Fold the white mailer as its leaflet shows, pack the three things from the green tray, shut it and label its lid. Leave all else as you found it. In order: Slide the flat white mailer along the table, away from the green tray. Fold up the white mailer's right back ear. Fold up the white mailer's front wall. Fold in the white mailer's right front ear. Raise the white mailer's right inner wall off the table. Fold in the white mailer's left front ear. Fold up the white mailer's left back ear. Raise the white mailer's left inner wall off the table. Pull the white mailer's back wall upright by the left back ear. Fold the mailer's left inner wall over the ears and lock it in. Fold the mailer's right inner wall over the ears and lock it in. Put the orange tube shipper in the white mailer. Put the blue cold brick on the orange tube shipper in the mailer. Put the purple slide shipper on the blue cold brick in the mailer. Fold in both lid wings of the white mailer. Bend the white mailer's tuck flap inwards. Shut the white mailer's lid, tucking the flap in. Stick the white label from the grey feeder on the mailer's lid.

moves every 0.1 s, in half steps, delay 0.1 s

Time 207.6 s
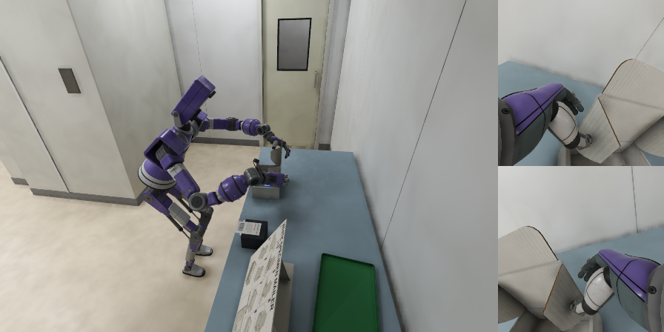C533 R531711543520556580597502474043t514520624i521577625m504579625r487579622e429714499 L540711598495555417400498506045t514480624i521422625m504419625r487421622e461695689

R505502524508492498500t504530490i500481496m500487498r500495500e505502507 L498502478492508502500t504470490i499519496m500512498r500506500
R504502520506494499500t503518494m500490499r500492500 L497500482494506499500t503480493m500510498r500507500
R501500514504496499500t501502501i500492499r500491500 L498500488496504499500t501495500i500507499m500506500r500508500
R501500514504496499500i500492498m500497500r500492500 L498500488i500507498m500504500r500507500
R501502514t501510496i500487496m500495499 L497500486498502500500t502492497i500512496m500505499
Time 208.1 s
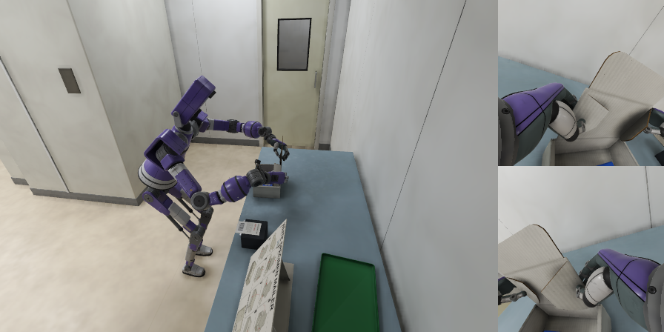C533 R532711548515551585598502481005t516543619i521562623m504564623r487566622e431715502 L539711593489551414401499511006t515457619i520438623m504434623r488433622e462698685

R500502512t502510496i500490497 L497500486t503488495i500511497e507494495
R501500514t502511496i500490497m500495499r500496500 L497500486t503486494i500512497m500505499r500504500
R501500516t502507498i500491498m500496500r500496500 L497500484t503488495i500511497m500504500
R502502520t502504499i500493498m500497500r500496500 L497500482t503490496i500511497r500504500
R502502520t502505498i499492498 L496500480t503488495i500512496m500504499r500505498
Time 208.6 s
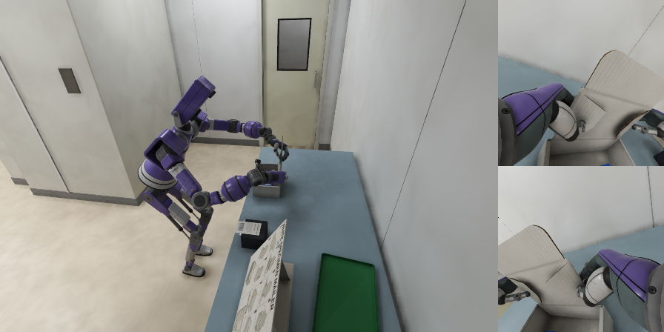C533 R532711549516550585598502481000t514545619i521559623m504561623r487561622e432715502 L539711592490550414401498511003t514457620i520439623m504438623r487437622e463697685

R503502518t504515493i499488496m500495499r501495498 L498500480t504483492i500514495m501506498r500506498
R503502516t505518492i499488496r501494498 L499502482t504482492i500515495
R503502518t506520491i500486495m500494498 L499502482t505481491m500506498
R504502520i500485495m501494498r500496499 L498500480
R506502519t505520491m501493498r500495498 L498500480t504480491r501505498
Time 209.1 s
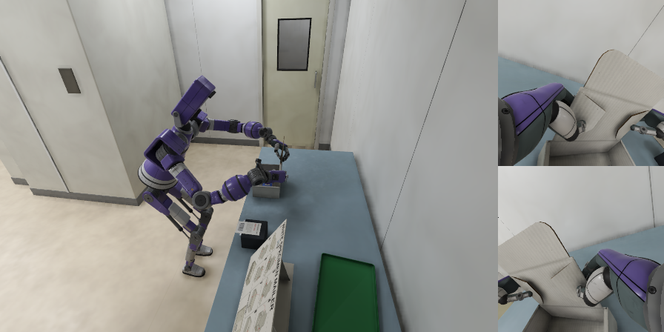C533 R533711550516551585598502480000t514545620i521559624m504560623r488560622e432715503 L540711591490550414401499511002t514457620i521440624m504439623r487439622e464697684

R506502521t504515493i499488496m500495498r500496499 L496502478t503485493i499511496m501504499r501504499
Rt501505498i500496498m500498499r500499500 L494502481t501495498i500504499m500501500r500501500
Rt500499500i500501500m500501500r501501500 L492500481498504500500t500501500i501500500m500499500r500499500
R500504520502496500500i500501500m500502500r501502500 L491500483498506500500t501502501i500499500r500499500
R500502510502496500500t501499500i500502500m500502500r500502500 L495502493500506500500t501500500i500501499
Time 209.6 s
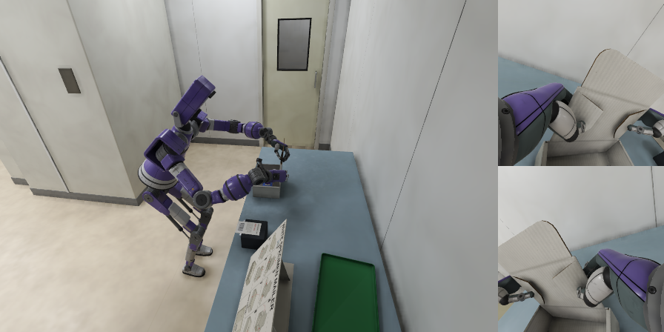C533 R534711552515550585598502482004t512542620i521561624m504561624r488561622e433715504 L539711589488550414401499513006t513459620i522438624m504437623r487437622e464697683

R498500500500496500500t501499500i500502500m500502500r500503500 L496500501t501500500i500501500
R496500499500496500500i500502500m500502500 L497500505502504502500t501503500i500498500m500497500r500496500
R495500497500496500500t502488502i500509501m500508501r500510500 L497498507502504502500t501517503i500488501m500488501r500486499
R497500494498496500500t503479503i500513501m500511501r500511500 L498498509502506500500t502522503i499486500m500485501
R497498493t503476503i500513501m500510501r500509500 L498496511504504497500t502522502i499490500m500492501r500493500
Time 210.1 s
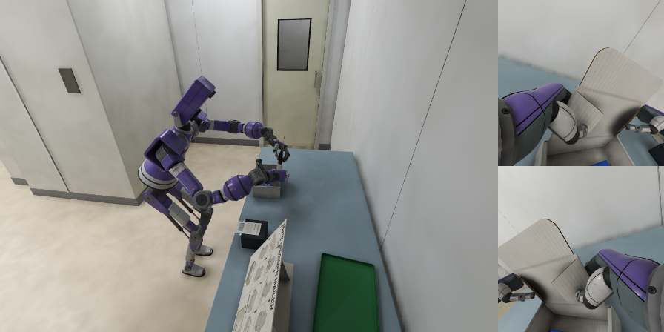C533 R533711552512550586599502485025t514530623i521571625m504570625r488571622e434715504 L538711590485551415401498517032t514474623i522427625m504427624r487426621e464697683

R497498493498496500500t503481501i500505500m500505500 L500498512506504499500t502515501i499499500m500500501r500500501
R497498493496496501500t502487500i500499500m500501500 L502496512506506499500t502514501i500497501m500498501r500497500
R496496491494496501500t501490500i501500500m500502500r500503500 L503494516506508499500t501510500i500498500
R496496489494494501500t501493500i500502500m500504500r500504500 L505490527512508500500i500498500
R497494482494492501500t500498500i500503500 L508486539516510499500t500504500i500496500m500495500r500495500
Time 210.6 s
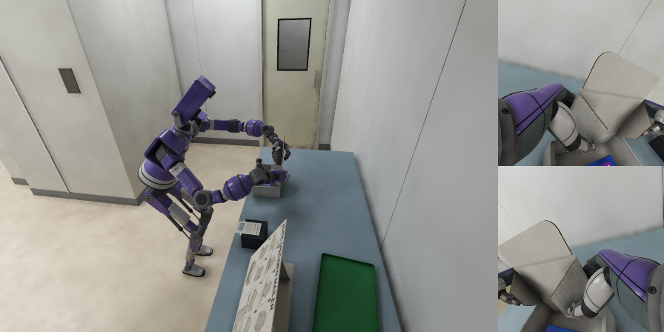C533 R532710549508553584599502489055t516507624i521576625m504577625r488577622e434713503 L539709595481556420403498522058t516495624i521422625m504422625r487422621e465695683

R497492472490492500500t499506500 L510486543516512497500t499496501
R497490464486490501500t499509500 L507492537513514493500t499493501
R496488460484488501500 L499510529508516488500t499493500
R497484462484490501500i500499500m500498500r500499500 L492534522501518484500
R498476468482494500500t500503500m500499500 L485562515496524480500
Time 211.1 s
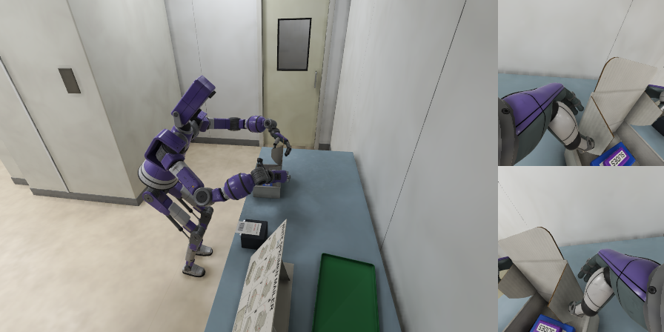C533 R530708540501563578600502498049t516514624i521578625m504578625r488578622e437706499 L539711604476565428406504535055t515489624i521419625m504418625r487418621e465694684

R499464476479496498500t500511500i500493500m500497500 L480572512492526479500
R500450482475500495500t500502500i500499500m500500501 L485554507493518487500
R501438485470504494500t500510499i500495499m500497500 L494520503497508494500
R504424487466510492500t499496500i500503500m500501500
R503422493467510490500
